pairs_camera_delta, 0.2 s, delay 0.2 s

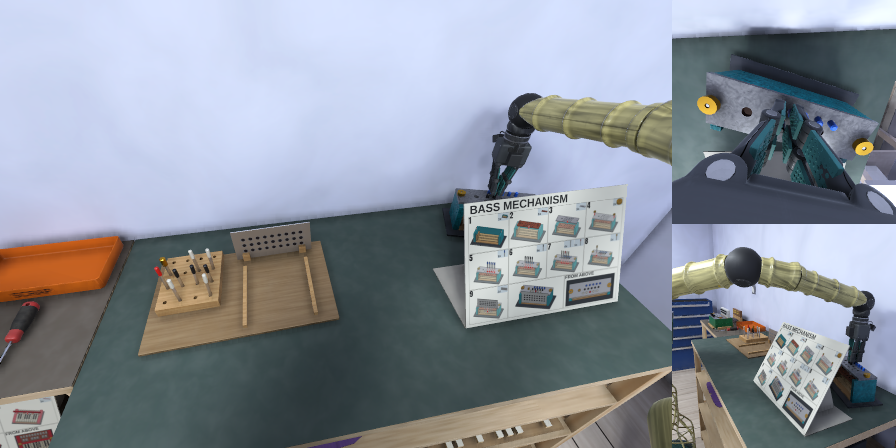R 490 -114 974, -3 78 63, 99 11 -9, 9. Base. Head -5 41. Camera 693, 0 -76 -65

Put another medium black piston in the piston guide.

position x=+0 y=-1 z=+0 grip=+7 | base forward=+0 left=+0 turn_left=+0.0
